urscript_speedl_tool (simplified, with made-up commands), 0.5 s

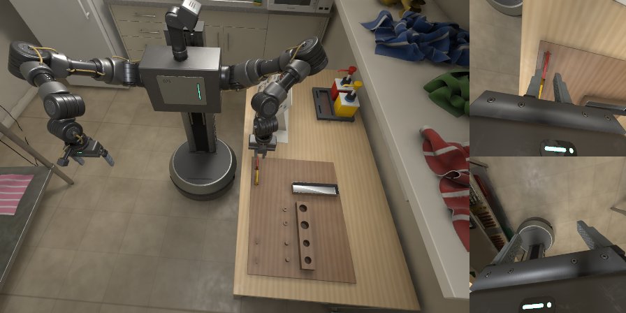R -539 794 482, 0 100 0, -100 0 3, 110. L 130 853 563, 1 100 0, 100 -1 -8, 24. Base. Camera 949, 2 84 55, 100 -2 0

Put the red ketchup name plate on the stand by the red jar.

right: speedl(in_tool([0.000, 0.000, 0.000, 0.00, 0.00, 0.00]), a=5)
right: rq_move(0)
left: speedl(in_tool([-0.002, -0.007, 0.029, 0.00, 0.00, -0.01]), a=5)
left: rq_move(199)
set_base([0.000, 0.000, 0.000])
